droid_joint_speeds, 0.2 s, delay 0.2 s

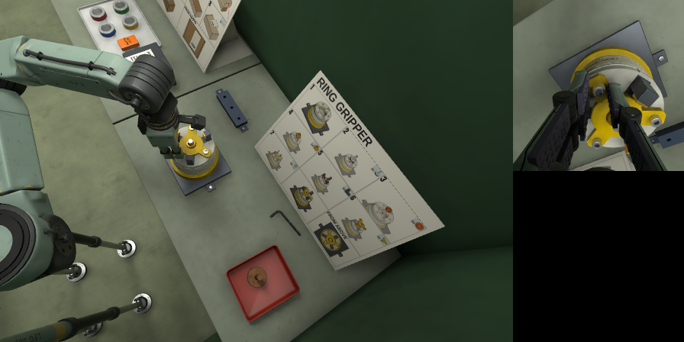R joints -88 102 62 126 -117 -104 158, 537 129 131, 0 0 -100, 37 93 0, 19. Torso joints 615. Base. Camera 537 -190 760, 24 27 -93, 90 -42 11

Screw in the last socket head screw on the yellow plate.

[-0.19, 0.41, 0.18, -0.01, -0.19, 0.39, -1.81, 0.84, -0.003, 0.000, 0.000, 0.00]
